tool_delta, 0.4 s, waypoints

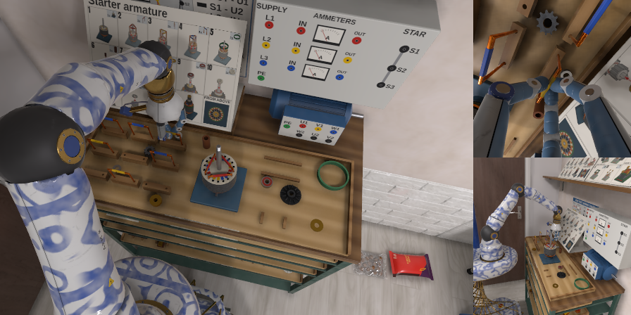R -150 707 472, -1 100 -1, 22 1 98, 0, tips 0 -13 145, 5 2 145, -5 2 146. Base. Camera 797, 4 87 48, 100 -4 0

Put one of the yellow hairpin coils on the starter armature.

R500500489500500500504t500512494i482491488m518491487 B500500500
